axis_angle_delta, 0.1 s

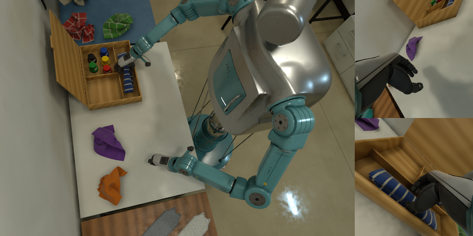R 484 -356 45, 0 0 -100, 100 1 0, 36, tips 16 23 123, 21 73 125, 4 75 124. L 413 194 93, 0 0 -100, -87 49 0, 30, tips 15 -24 124, 21 -70 125, 4 -70 125. Base. Camera 531 404 1275, -20 -33 -92, -96 23 12

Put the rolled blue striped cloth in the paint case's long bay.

right position: -0.2 0.0 0.6; rotation: 0.18 0.94 0.29 0.5; gripper: 2.8; thumb: -0.1 0.0 0.0; index: -0.1 0.0 0.1; middle: 0.0 -0.1 0.1
left position: 0.0 0.0 0.0; thumb: 0.0 0.0 0.0; index: 0.0 0.0 0.0; middle: 0.0 0.0 0.0
base: 0.0 0.0 0.0
